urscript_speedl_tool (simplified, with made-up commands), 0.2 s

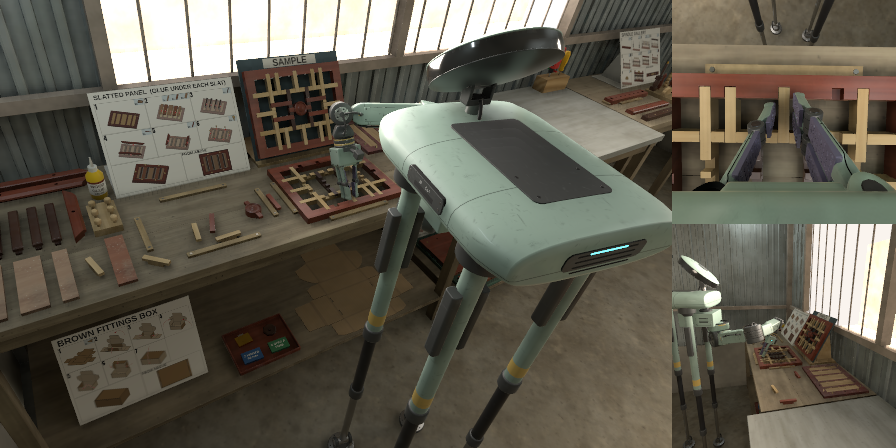R 136 827 1180, 23 91 -36, -85 0 -53, 22. Base. Camera 861, 7 63 77, 99 -11 0

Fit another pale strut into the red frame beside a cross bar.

speedl(in_tool([0.028, 0.000, -0.059, 0.00, 0.00, 0.00]), a=5)
rq_move(208)
set_base([0.000, 0.000, 0.00])
